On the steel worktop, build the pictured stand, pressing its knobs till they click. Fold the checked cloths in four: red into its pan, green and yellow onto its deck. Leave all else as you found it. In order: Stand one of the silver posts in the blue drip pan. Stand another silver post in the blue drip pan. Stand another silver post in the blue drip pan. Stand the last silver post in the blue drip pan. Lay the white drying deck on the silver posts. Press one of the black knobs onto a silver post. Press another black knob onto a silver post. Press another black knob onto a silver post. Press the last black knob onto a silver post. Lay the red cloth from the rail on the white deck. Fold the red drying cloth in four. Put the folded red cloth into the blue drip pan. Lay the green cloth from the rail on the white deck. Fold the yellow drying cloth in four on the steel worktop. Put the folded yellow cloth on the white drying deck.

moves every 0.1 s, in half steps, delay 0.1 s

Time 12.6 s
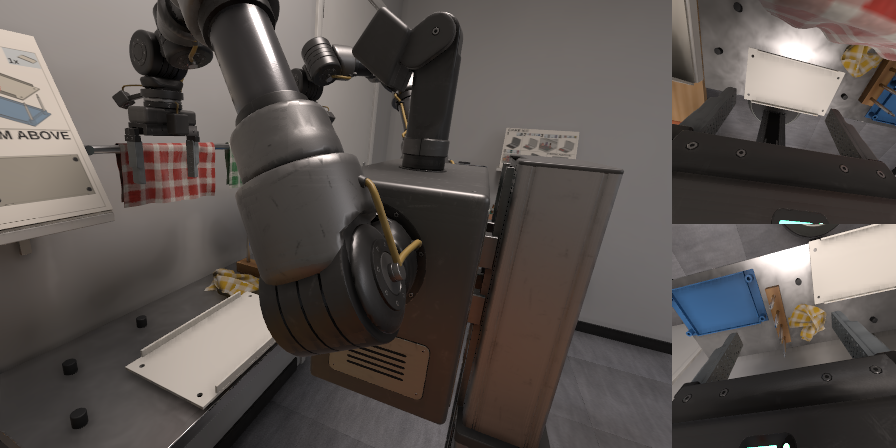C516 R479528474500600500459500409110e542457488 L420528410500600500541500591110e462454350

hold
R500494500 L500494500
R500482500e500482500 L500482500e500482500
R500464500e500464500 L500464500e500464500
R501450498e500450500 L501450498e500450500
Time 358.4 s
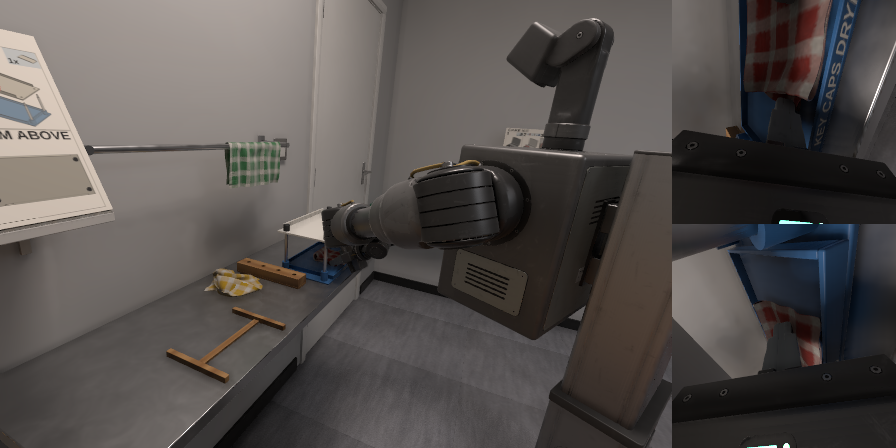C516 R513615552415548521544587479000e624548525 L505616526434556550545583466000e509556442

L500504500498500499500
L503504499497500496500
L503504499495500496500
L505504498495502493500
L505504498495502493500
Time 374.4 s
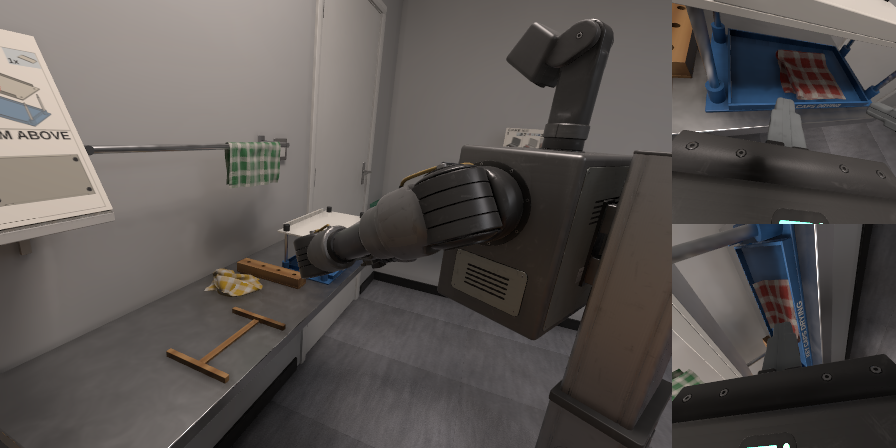C516 R538603542417552520548585477000e650535531 L521602508437544564569493572000e494570427

R500500500
hold
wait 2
R499500502
hold
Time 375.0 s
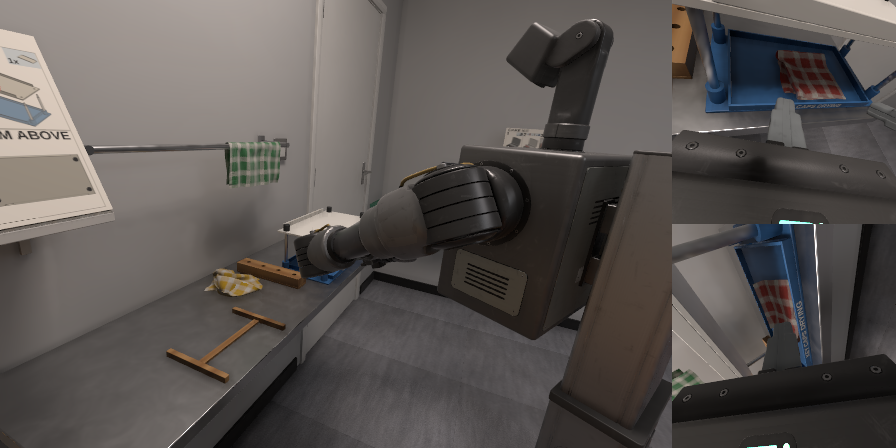C516 R538604542417552520548585477000e650535531 L521602508437544564568493573000e495569427

hold
hold
R500496500 L501496498
R500486500e497484501 L501488498e503492499
R500474500e497470501 L500474500e503478499
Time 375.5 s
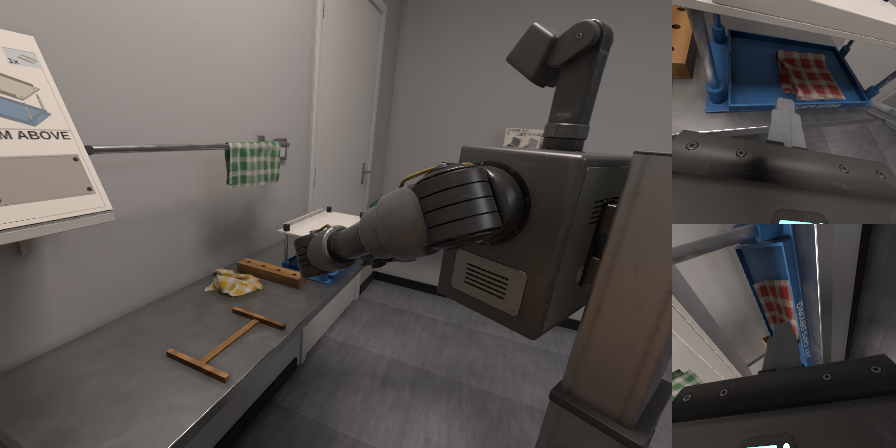C516 R538603542417552520548585477000e650535531 L521602508437544564568493573000e495569427

R499460497e498460499 L500460500e502462501
R501450498e502454501 L501450498e500456500
R500442500e504448502 L501444498e501456498
R500446500e502450501 L500448500e500456500
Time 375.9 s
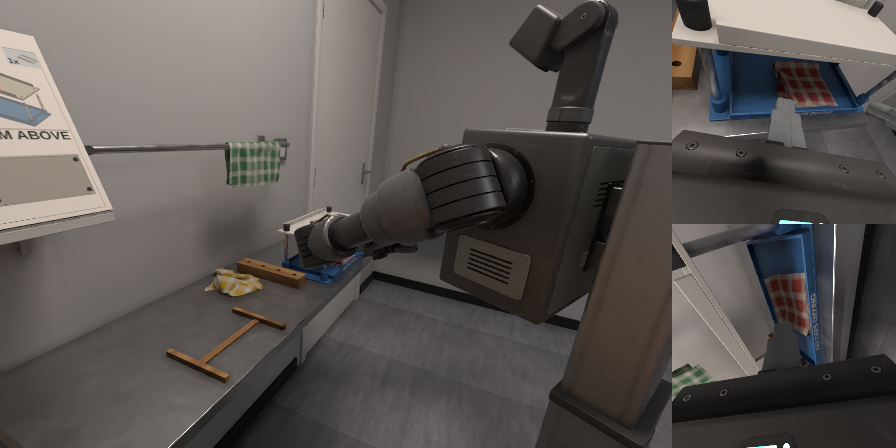C516 R538595542417552520548585477000e650527531 L521593508437544564568493573000e495563427

R500452500e500454500 L500454500e500456500
R500456500e500456500 L500456500e500454500
R500454500e500454500 L498454499e500454500
R500454500e500454500 L500454500e500452500
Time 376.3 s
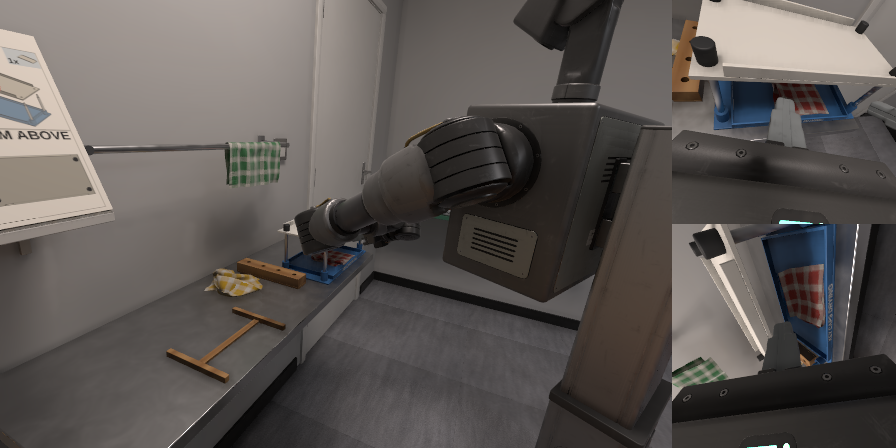C516 R538585542417552520548585477000e651518531 L521584508437544564568493573000e495555427

R500456500e500454500 L500454500e500454500
R500456500e500456500 L500454500e500454500
R500454500e500454500 L500454500e500454500
R500454500e500454500 L500454500e500454500
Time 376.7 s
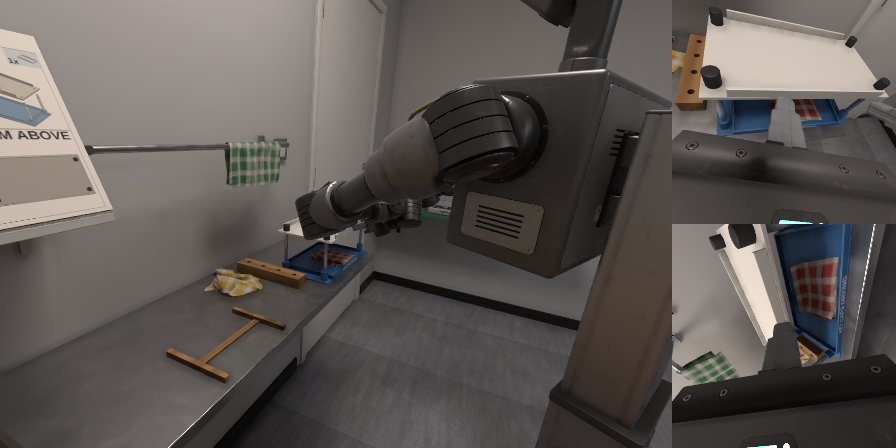C516 R538576542417552520548585477000e650509531 L521575508437544564568493573000e495545427

R501456498e500456500 L500456500e500454500
R499456497e500456500 L500456500e500454500
R498458499e498458499 L501460498e500454500
R500464500e496460498 L501464498e500454500
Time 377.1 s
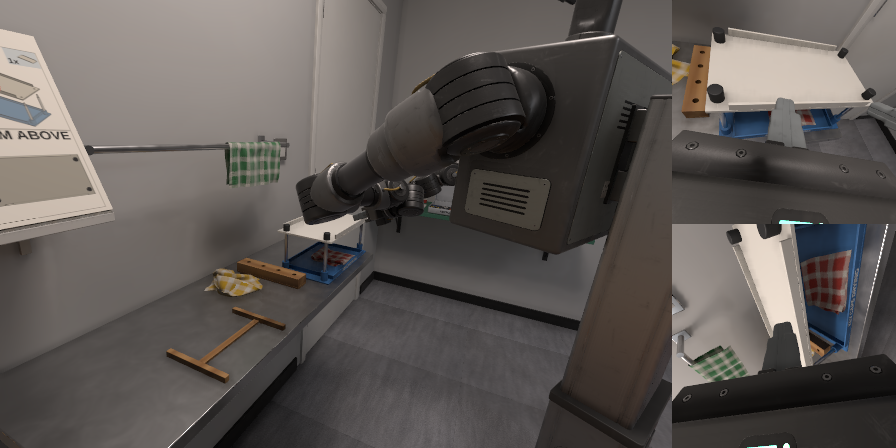C516 R538567542417552520548585477000e650500531 L521566508437544564568493573000e495536427

R500478500e498474499 L498478499e500466500
hold
L500498500
hold
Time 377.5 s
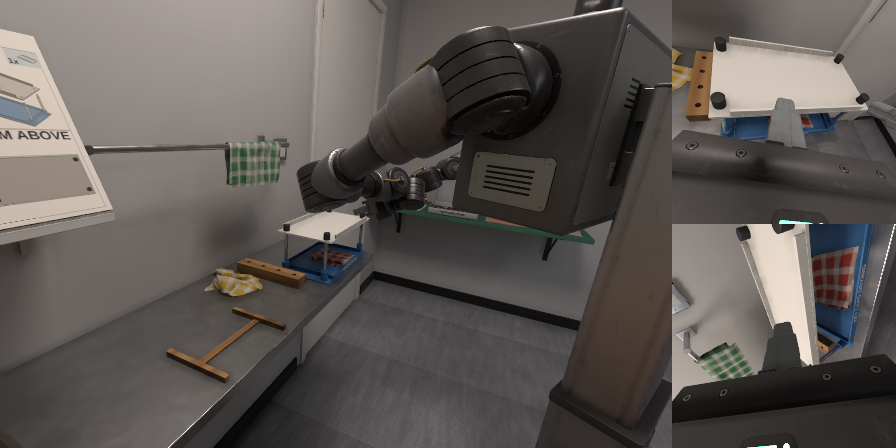C516 R538563542417552520548585477000e650494531 L521562508437544564568493573000e495530427

hold
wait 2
L499498502
L498492508501506503500
L497480516500512504500
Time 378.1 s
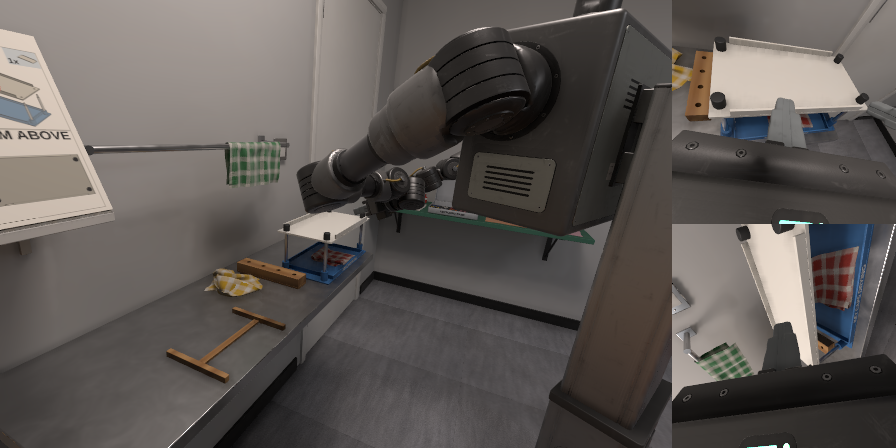C516 R538563542417552520548585477000e650495531 L521562508437544564568493573000e495530427

L494468526500520509500
L493456532501526512500
L492448536499534515500
L491438538496540518500
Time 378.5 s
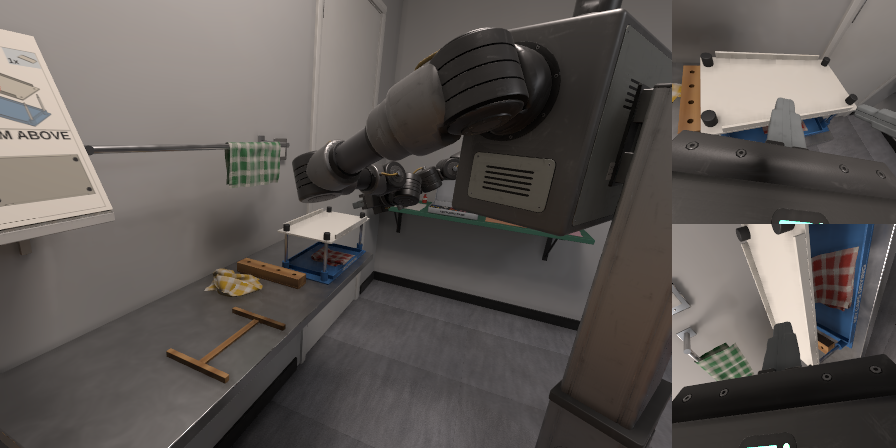C516 R538563542417552520548585477000e650494531 L520557513443540571577496564000e491523429

L487434536491544523500
L486430529490546526500e452396499
L482430518485548531500e452380493
L477430507480546533500e453374486
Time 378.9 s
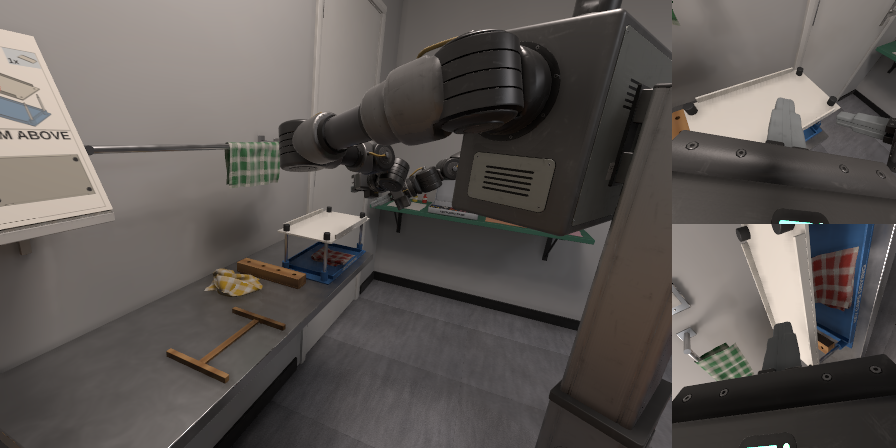C516 R538564542417552520548585477000e650495531 L518544520460536584591511539000e482506429

L469432492473544534500e458370476
L458436476468540534500e463366467
L445438458463536535500e466364455
L437442441461530535500e473364445
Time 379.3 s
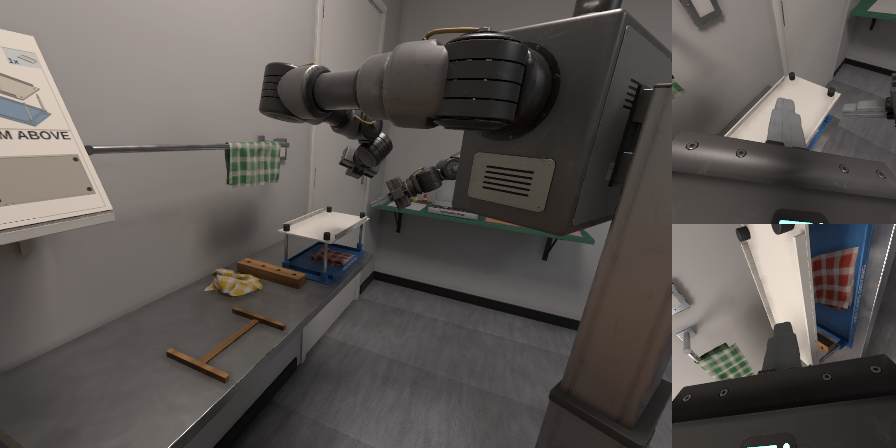C516 R538564542417552520548585477000e650495531 L512531519477543587593537506000e473480425

L427442425458524533500e480362435
L423442412457518530500e490366429
L421440402456512528500e496378425
L423442392458506522500e502390421
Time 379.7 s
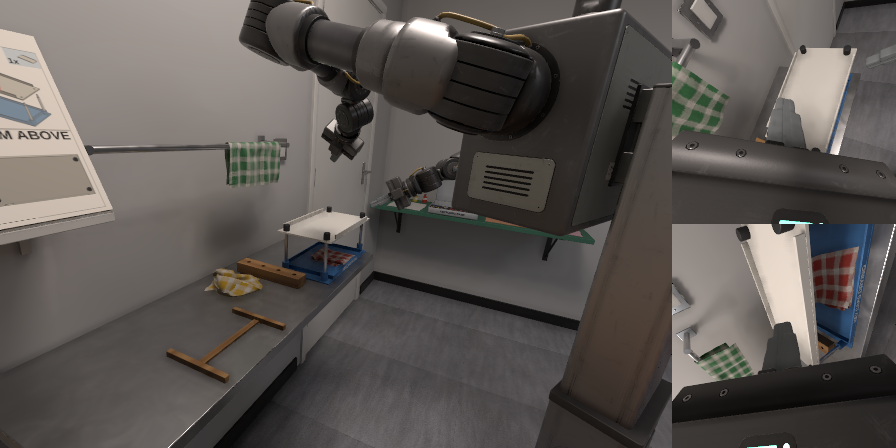C516 R538564542417552520548585477000e650495531 L499520505480561577581554478000e469454413

L427444389460502519500e507402421
L434448388462498515500e510414423
L445452394465496512500e513428431
L455456401470492508500e513440435
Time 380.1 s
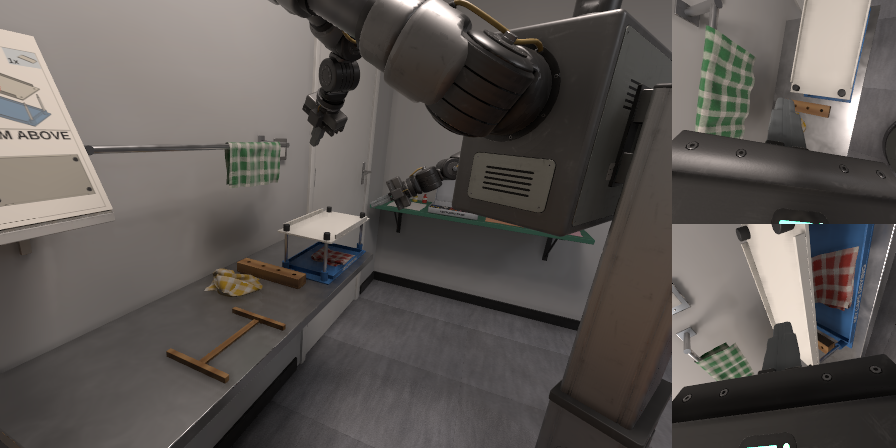C516 R538563542417552520548585477000e650495531 L484509484473576559572557460000e469435397

L464462409475492506500e512452442
L472468424479492503500e512464452
L479476441483494503500e510472465
L486484460488496501500e508480475
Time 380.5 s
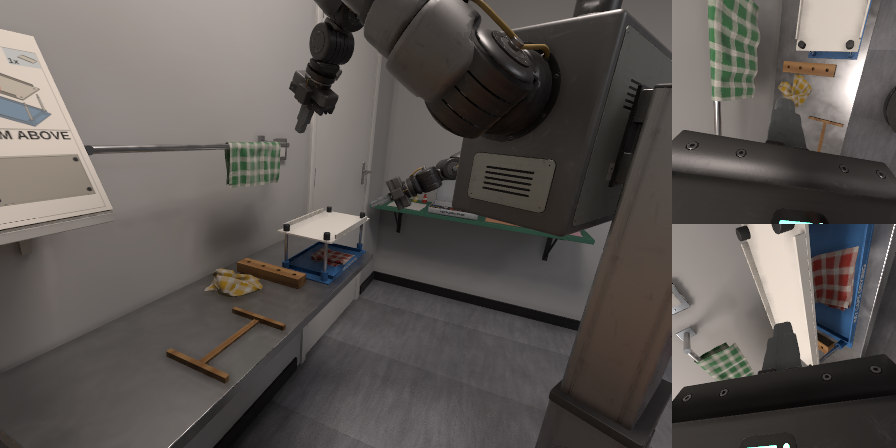C516 R538563542417552520548585477000e650495531 L477501465467584544572552454000e471425384

L494492480
hold
hold
L500500500
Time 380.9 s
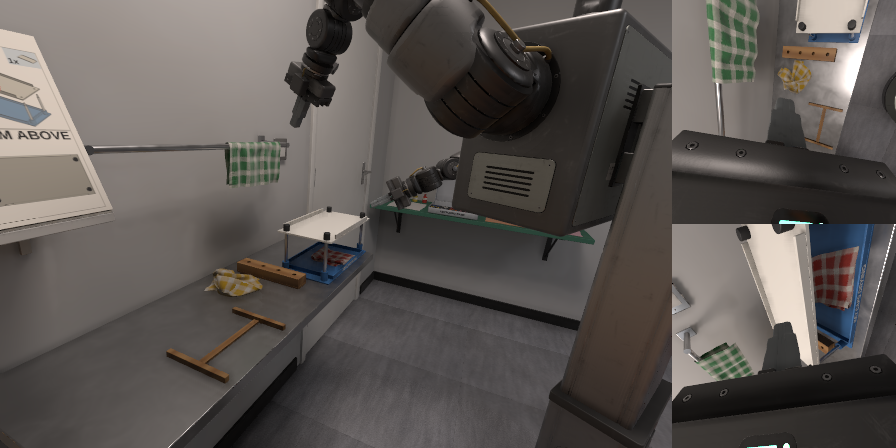C516 R538563542417552520548585477000e650494531 L475499460466586539572550453000e472422381

L500500500
R499496497501500498510 L500500500500500500507
R495486493499500497507
R487470485498502495510 L500500500500500500510
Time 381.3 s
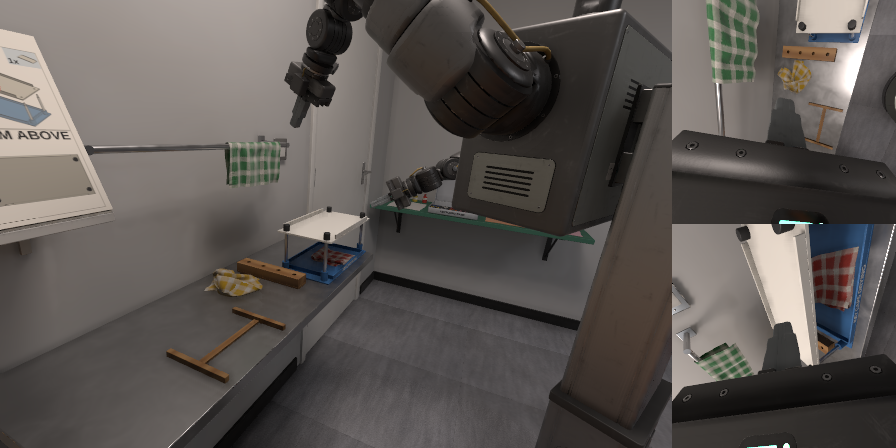C516 R538563542417552520548585477000e650494531 L475499460466586539572550453000e472422381

R476448475497504492500
R466430464494506488510 L501500498500500500504
R461416457493506488500e448422502 L499500497
R462416455494506486505e444416496 L499500497500500500505
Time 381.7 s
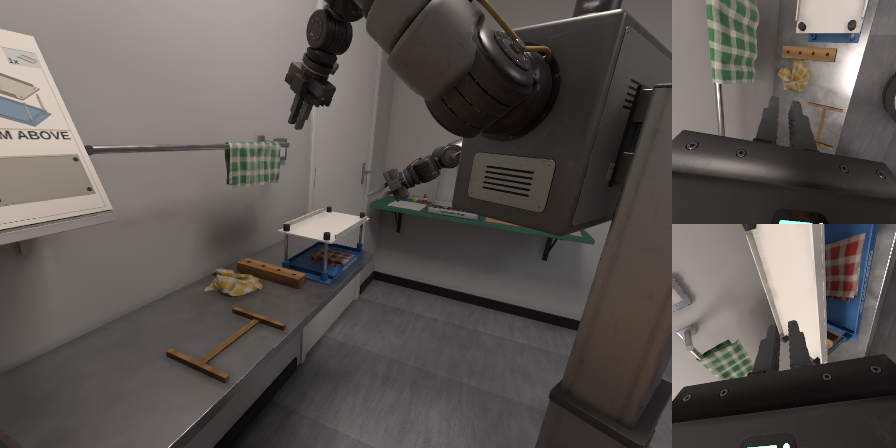C516 R534554537420557521551582474015e646487531 L475499460466586539572550453014e472422381

R461414457494506486500e436412489
R459414456494506486504e431410482 L500498500500498500505
R461414457494506486500e432410476
R462414455494506486505e432414470 L500500500500500500505
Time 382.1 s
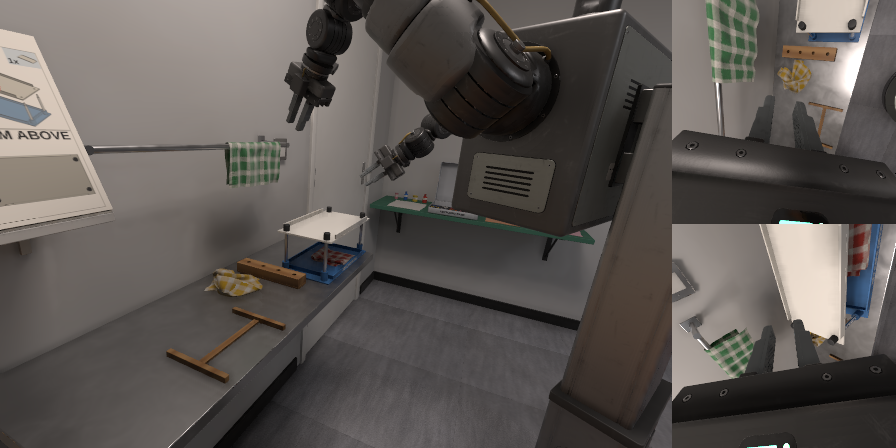C516 R526538529427565521557576468024e634470530 L475499460466586539573550453024e472422381

R462412455494506486500e433416463
R460412454494506486505e434418457 L500500500500500500505
R460412454494506486500e437420452
R463416458494506486500e441424447
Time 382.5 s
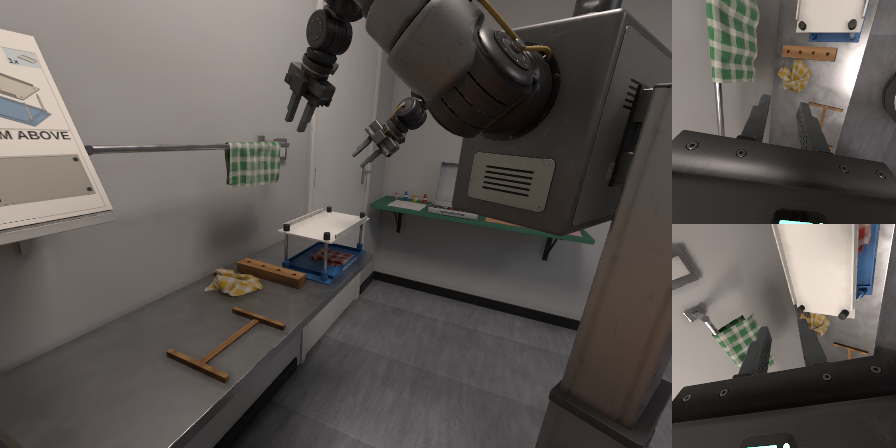C516 R519520520434572521563569463034e622453523 L475499460466586539573550453034e472422381

R464418459494506486500
R467424462494504488500
R476444471495504491500
R484464481498502495503 L501500498500500500503
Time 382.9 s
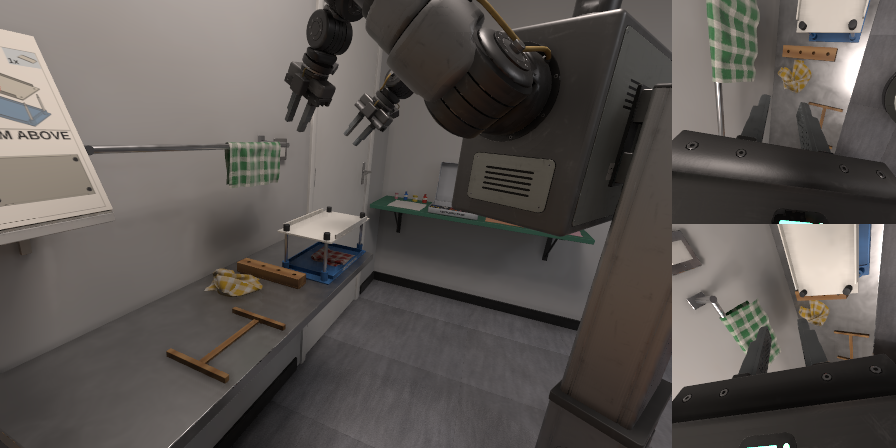C516 R511504512441579520567561457034e611440513 L475499460466586538573550453034e472422381

R493484492
hold
hold
hold
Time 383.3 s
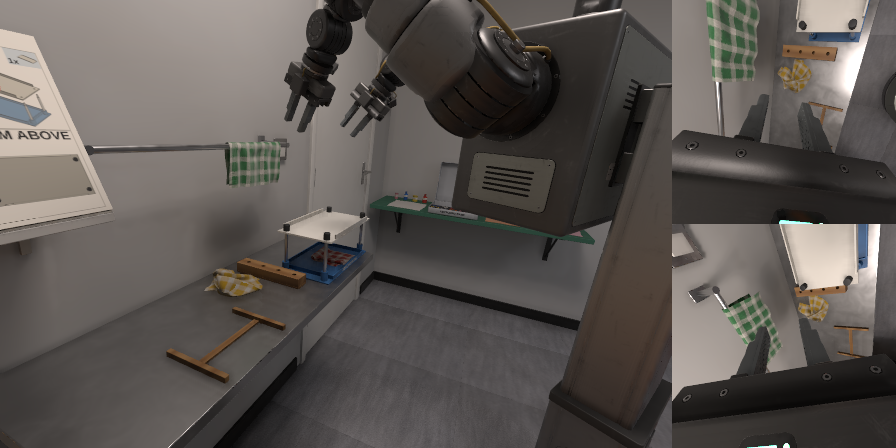C516 R509500509444580520568559456037e608437509 L475499460466586539573550453037e472422381

hold
hold
B502500501
B510500504
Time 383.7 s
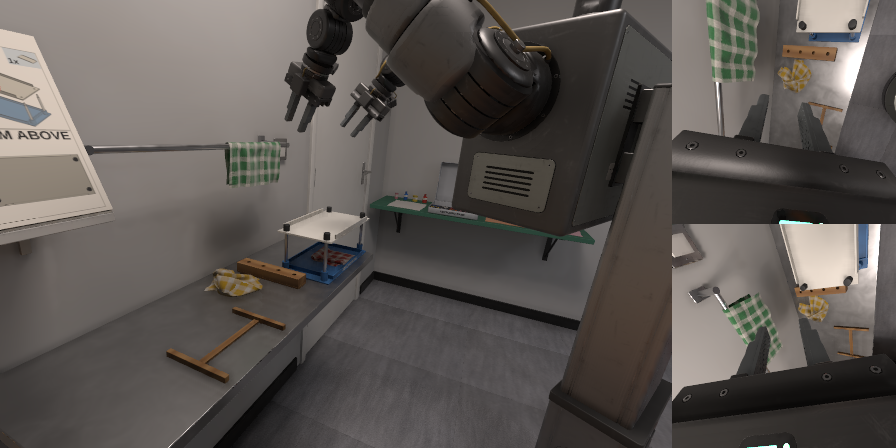C516 R509500509444580520568559456037e608437509 L475499460466586538573550453037e472422381

B523500510
B537501516
B548501521
R487508509 B556501523
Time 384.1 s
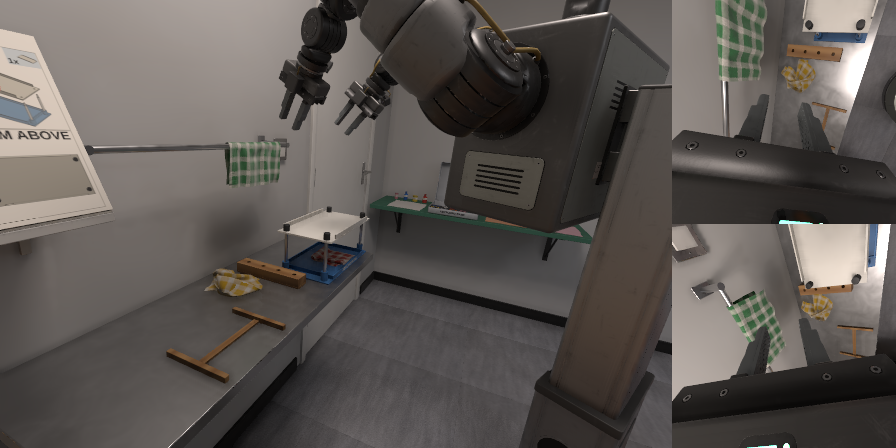C516 R502499512443580519569560458037e600437516 L469498462464585538574551455037e468422384

B560501524
B560501526
B554501524
B545501520
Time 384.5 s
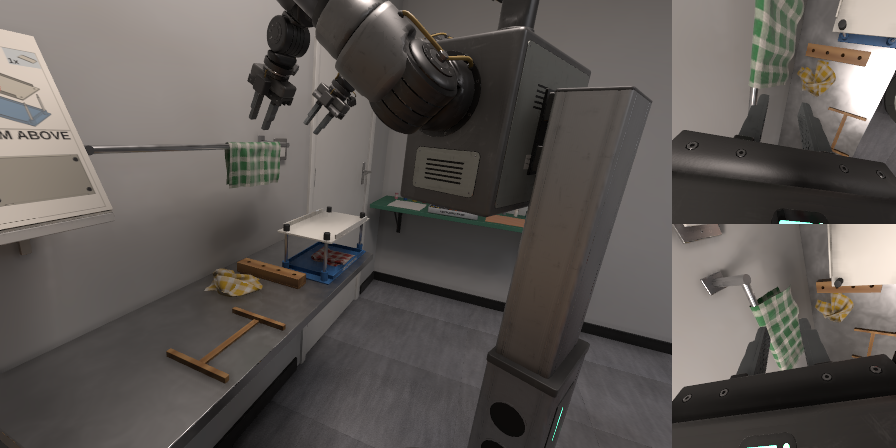C516 R477500526442580514572559463037e576437534 L448499473462586535577550460037e453422394

B534501515
R507496495 B521500509
hold
hold
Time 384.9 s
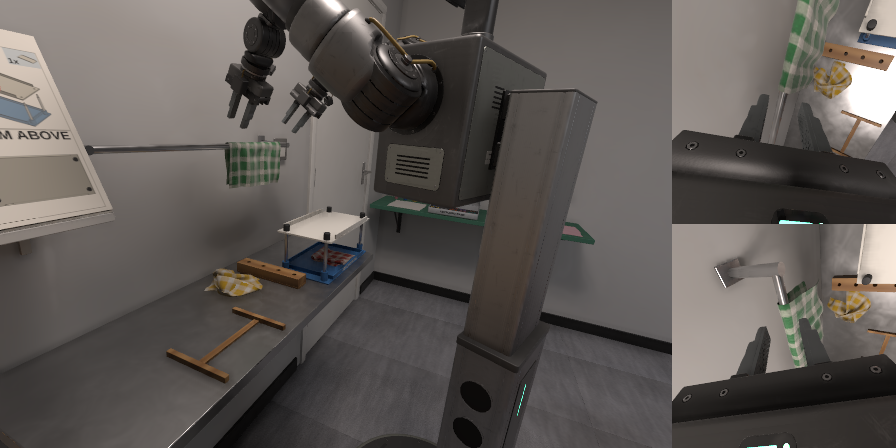C516 R461501531442580512574558466037e560437545 L434499477461586533579550464037e444422398

hold
hold
hold
hold
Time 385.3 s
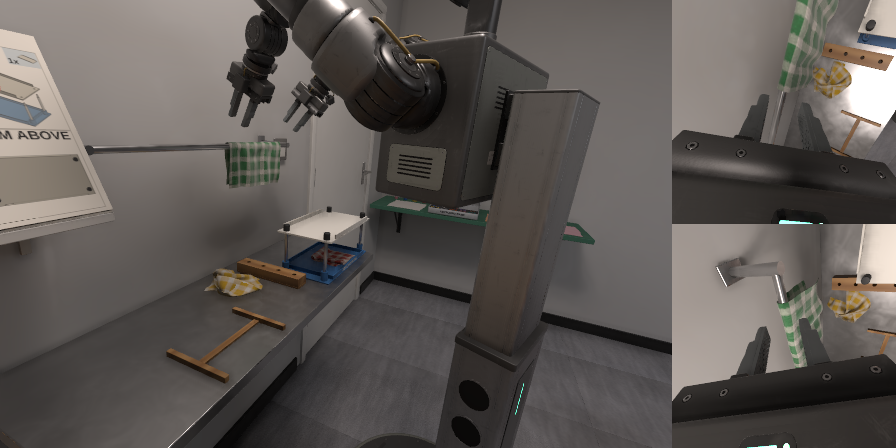C516 R463499530441580512573559466037e560437545 L436498477460586533579550464037e444422399

L496502503
hold
hold
hold
